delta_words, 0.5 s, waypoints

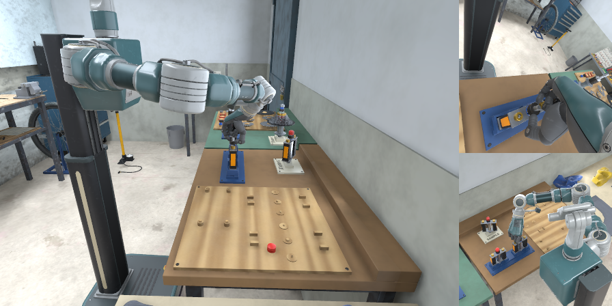R 16 325 880, 1 100 1, -67 0 75, 14, tips 17 26 106, 17 68 108, 6 43 74, -10 41 66, -21 39 60. Base. Camera 440, 0 38 92, 100 -1 0

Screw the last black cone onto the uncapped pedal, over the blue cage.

R right 1 cw 3 close 7t500505500i500495500m500500500r500500500l500500500 B500500500
